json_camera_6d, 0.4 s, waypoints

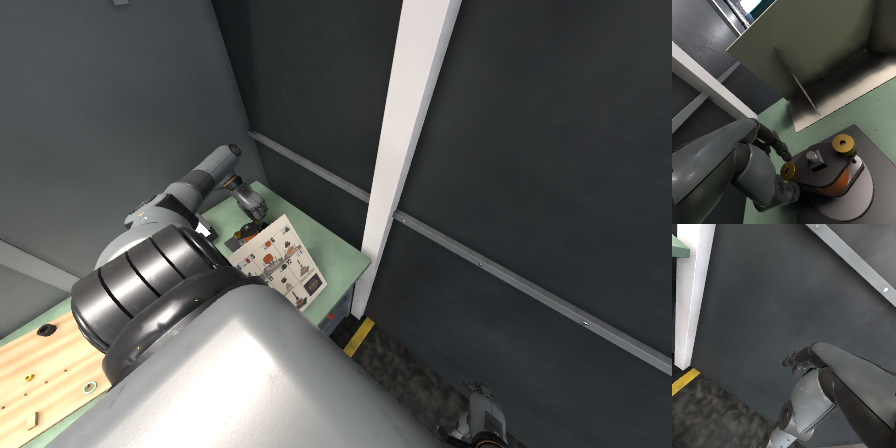R 307 453 546, 0 61 79, 64 -60 47, 96, tips 17 -13 122, 29 106 123, 6 107 125, -18 107 121. L -295 -19 836, 5 63 77, -88 -34 34, 17, tips 17 -23 124, 26 -69 125, 6 -44 75, -13 -40 66. Base. Head 40 52. Camera 1543, 0 -62 -78
{"right": {"position": [0.307, 0.453, 0.546], "rotation": [-0.766, -0.508, 0.393, 0.643, -0.605, 0.470], "gripper": 0.096, "thumb": [0.017, -0.013, 0.122], "index": [0.029, 0.106, 0.123], "middle": [0.006, 0.107, 0.125], "ring": [-0.018, 0.107, 0.121]}, "left": {"position": [-0.295, -0.019, 0.836], "rotation": [-0.475, 0.697, -0.537, -0.878, -0.340, 0.336], "gripper": 0.017, "thumb": [0.017, -0.023, 0.124], "index": [0.026, -0.069, 0.125], "middle": [0.006, -0.044, 0.075], "ring": [-0.013, -0.040, 0.066]}, "base": [0.000, 0.000, 0.000], "head": [0.698, 0.900]}

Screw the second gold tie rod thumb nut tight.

{"right": {"position": [0.307, 0.453, 0.545], "rotation": [-0.766, -0.508, 0.393, 0.643, -0.605, 0.470], "gripper": 0.096, "thumb": [0.017, -0.013, 0.122], "index": [0.029, 0.106, 0.124], "middle": [0.006, 0.107, 0.125], "ring": [-0.018, 0.107, 0.121]}, "left": {"position": [-0.296, -0.020, 0.836], "rotation": [-0.108, 0.790, -0.603, -0.992, -0.047, 0.116], "gripper": 0.017, "thumb": [0.017, -0.023, 0.124], "index": [0.025, -0.069, 0.125], "middle": [0.006, -0.043, 0.074], "ring": [-0.013, -0.041, 0.066]}, "base": [0.000, 0.000, 0.000], "head": [0.697, 0.900]}
